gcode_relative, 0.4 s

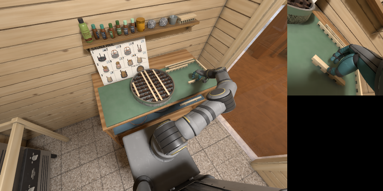R 412 -481 61, 14 0 -99, 99 1 14, 19, tips 13 23 104, 21 55 105, 6 55 105. Base. Head -22 56. Camera 5 131 720, 51 -21 -83, -37 -93 0

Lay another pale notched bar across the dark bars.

G91 G1 X-0.1 Y0.5 Z-7.4 A-0.1 B-0.5 C0.5 S18.9
